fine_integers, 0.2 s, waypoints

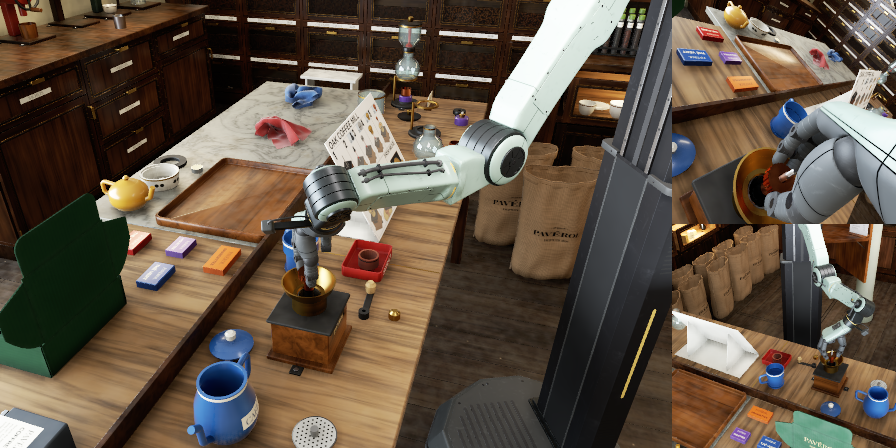R 639 122 187, 1 -1 -100, 6 -100 1, 31, tips 18 29 149, 31 80 150, 8 79 150, -13 52 68. Base. Camera 697 994 817, -11 -85 -52, -99 13 0
63904,12152,18712,31340,899,177,3131,1844,2923,14859,3095,7989,15009,798,7938,14969,-1345,5219,6750,0,0,0

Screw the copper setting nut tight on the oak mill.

63966,12160,18715,31350,961,71,1658,1864,3221,14860,3095,7791,15010,798,7836,14968,-1344,5228,6753,9,0,-2
